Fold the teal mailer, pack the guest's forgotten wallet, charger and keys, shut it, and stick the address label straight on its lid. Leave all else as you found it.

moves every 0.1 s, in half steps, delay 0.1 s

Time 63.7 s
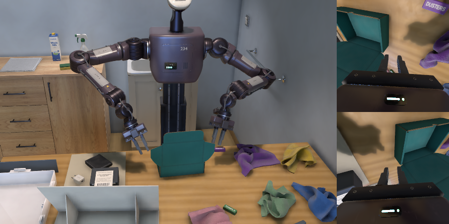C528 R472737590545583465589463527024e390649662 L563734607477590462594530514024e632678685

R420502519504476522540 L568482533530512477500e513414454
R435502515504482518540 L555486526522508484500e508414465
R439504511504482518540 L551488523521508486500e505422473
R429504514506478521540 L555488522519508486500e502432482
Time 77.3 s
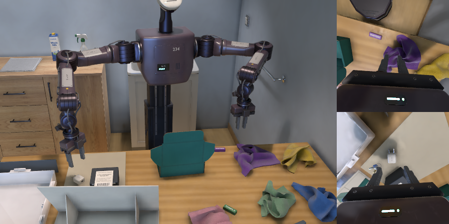C528 R400736568507600495551501586062e381642640 L594727633500600499596500526024e626645698

hold
hold
hold
hold
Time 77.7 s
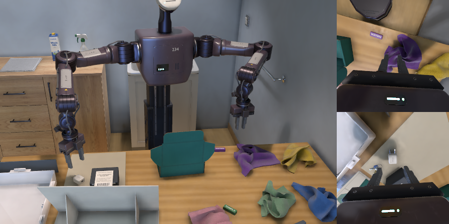C528 R399737567508600495552500586062e381642640 L593727632500600499596500526024e625645697

R502526502
R502558500
R500582500
R500590502500500500500
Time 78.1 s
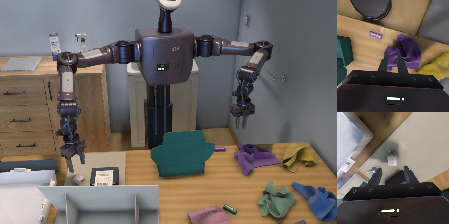C528 R400745567508600495551500586062e382644638 L593727632500600499596500526024e625645697

R500576504
R502554504
R502526502
R500506502
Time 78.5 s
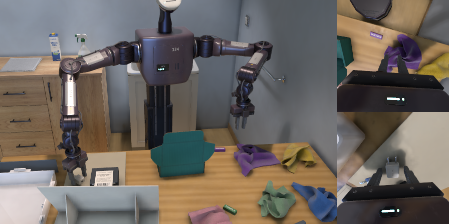C528 R400761567508600496551500586062e386649633 L593727632500600499596500526024e625645697

R500498502500500500500
R500496504500500500460
R502498502500500500460
R500498502500500500460
hold
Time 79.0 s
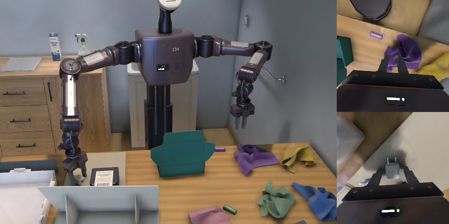C528 R400761567508600496551500586062e386650633 L593727632500600499596500526024e625645697

hold
R502498502500500500460
R502498502500500500464
hold
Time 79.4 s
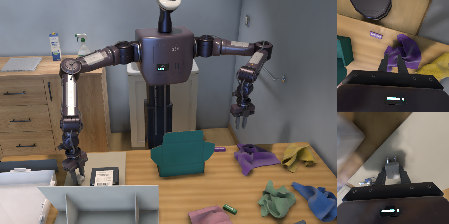C528 R399761567508600496551500586035e386650633 L593727632500600499596500526024e625645697

hold
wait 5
R502472502
R502444502
R500414502e486468520
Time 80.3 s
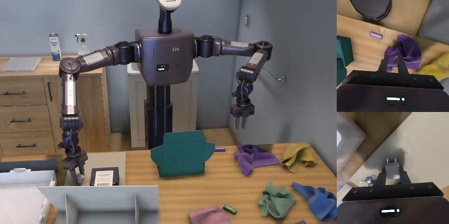C528 R400757567508600496551500586035e386649633 L593727632500600499596500526024e625645697

R507394505
R532392515500494500500
R559406526500488500500
R590442537502484502500
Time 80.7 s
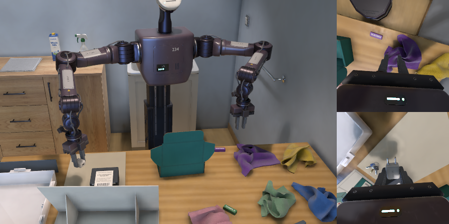C528 R404736569508600495549500587035e381643640 L593727632500600499596500526024e626646697

R613478544502480502500
R622496547500478500500e516488478
R622498547500476498500
R620498550500476498500
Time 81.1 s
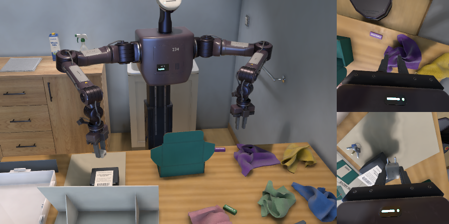C528 R429731578507600497535501594035e382641639 L594727632500600499596500526024e625646697

R620500552502478498500
R620498548500478500500
R621498545500478500500e562490439
R621498543500478500500e574488436
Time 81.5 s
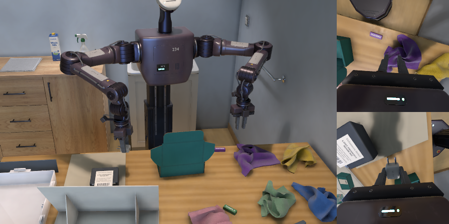C528 R456731589508600498517500598035e389640629 L593727632500600499596500526024e625645697

R621498539500478498500e582492439
R624498535500478498500
R624498529500478500500
R625498525500478500500
